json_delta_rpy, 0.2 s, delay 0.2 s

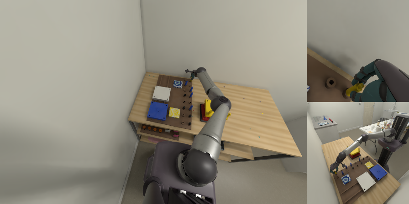R 856 -56 59, 10 -1 -99, 99 -4 10, 10, tips 15 35 124, 23 60 125, 6 61 126, -9 40 59, -21 39 53. Base. Camera 13 168 800, 54 12 -84, 21 -98 0

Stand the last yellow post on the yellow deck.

{"arm": {"position": {"x": -2.5, "y": -0.8, "z": 22.3}, "grip": 0.00, "thumb": {"thumb_x": -0.4, "thumb_y": -0.5, "thumb_z": 1.0}, "ring": {"ring_x": -0.8, "ring_y": 1.6, "ring_z": -1.5}}}
